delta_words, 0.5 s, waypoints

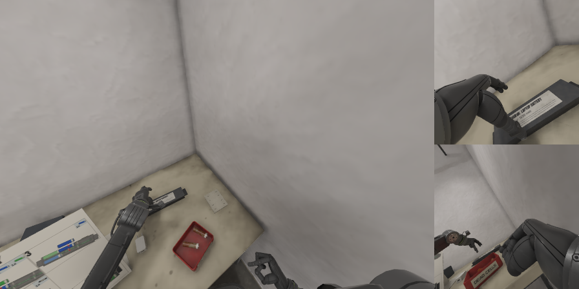R 111 618 96, -98 8 16, 12 -34 93, 0, tips 17 37 68, 15 37 103, 5 36 63, -8 34 56, -19 33 50. L -294 617 323, 3 96 28, 50 23 -83, 81, tips 13 7 104, 20 -86 105, 5 -87 105, -8 -34 51, -18 -33 47. Base. Camera 703, 0 67 75, 100 0 0

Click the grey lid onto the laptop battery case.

R right 0t500501500i500501500m500500501r500500500l500499501 L left 16 up 28 near 18 tipaway 10 ccw 1 tipleft 5 close 1t500499500i500500500m500502500r500500504l500500501 B501500500
